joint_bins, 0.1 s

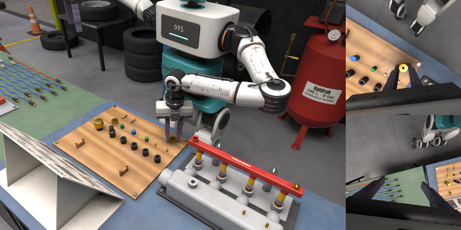R joints 164 74 -134 97 -69 115 -145, 350 -460 308, 0 0 -100, 26 97 0, 128. L joints 77 49 -90 123 78 -87 121, 364 181 15, 0 0 -100, -74 68 0, 30. Torso joints 388. Base. Camera 897 636 651, -61 -53 -60, -67 74 4

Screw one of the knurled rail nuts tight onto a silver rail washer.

128 128 128 128 128 128 128 255 128 128 128 128 128 128 128 0 128 128 128 128
